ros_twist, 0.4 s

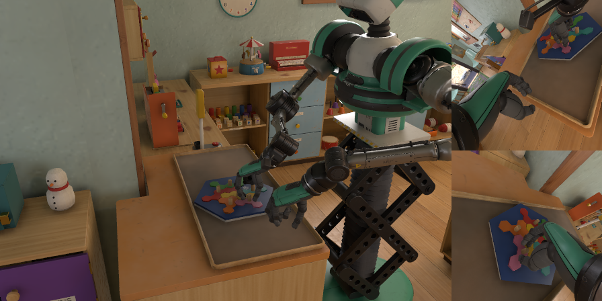R 465 58 822, 1 3 -100, 73 -68 -1, 23, tips 15 27 124, 24 63 125, 7 67 126, -10 41 64, -22 39 58. L 452 308 893, 0 -1 -100, -78 63 -1, 27, tips 15 -26 125, 24 -68 126, 7 -68 126, -10 -40 66, -21 -39 59. Base. Camera 819 1051 1485, -24 -87 -43, -96 28 -2

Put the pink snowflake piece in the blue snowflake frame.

right_twist: {linear: {x: 0.000, y: 0.000, z: 0.010}, angular: {x: 0.00, y: 0.00, z: 0.00}}
right_gripper: {position: 0.028}
right_thumb: {thumb_x: 0.000, thumb_y: 0.003, thumb_z: 0.000}
right_index: {index_x: 0.000, index_y: 0.000, index_z: 0.000}
right_middle: {middle_x: 0.000, middle_y: 0.000, middle_z: 0.000}
right_ring: {ring_x: 0.000, ring_y: -0.003, ring_z: 0.001}
right_little: {little_x: 0.000, little_y: 0.000, little_z: 0.000}
left_twist: {linear: {x: 0.000, y: 0.000, z: 0.000}, angular: {x: 0.00, y: 0.00, z: 0.00}}
left_gripper: {position: 0.027}
left_thumb: {thumb_x: 0.000, thumb_y: 0.000, thumb_z: 0.000}
left_index: {index_x: 0.000, index_y: 0.000, index_z: 0.000}
left_middle: {middle_x: 0.000, middle_y: 0.000, middle_z: 0.000}
left_ring: {ring_x: 0.000, ring_y: 0.000, ring_z: 0.000}
left_little: {little_x: 0.000, little_y: 0.000, little_z: 0.000}
cmd_vel: {linear: {x: 0.000, y: 0.000}, angular: {z: 0.000}}
